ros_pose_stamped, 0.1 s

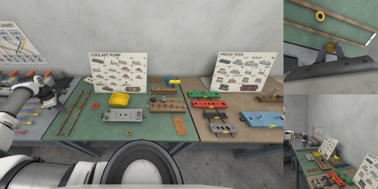R 583 514 58, 1 1 -100, -86 -50 -1, 28. Base. Head 0 49. Camera 248 0 575, 66 0 -75, 0 -100 0
pose: {position: {x: 0.5834, y: 0.5136, z: 0.0576}, orientation: {x: -0.867, y: 0.498, z: -0.003, w: 0.005}}
gripper: {position: 0.0285}
base: {forward: 0.0000, left: 0.0000, turn_left: 0.000}
head: {pan: 0.001, tilt: 0.850}

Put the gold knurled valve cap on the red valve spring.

pose: {position: {x: 0.5805, y: 0.4636, z: 0.0886}, orientation: {x: -0.934, y: 0.356, z: -0.002, w: 0.005}}
gripper: {position: 0.0001}
base: {forward: -0.0002, left: -0.0001, turn_left: 0.000}
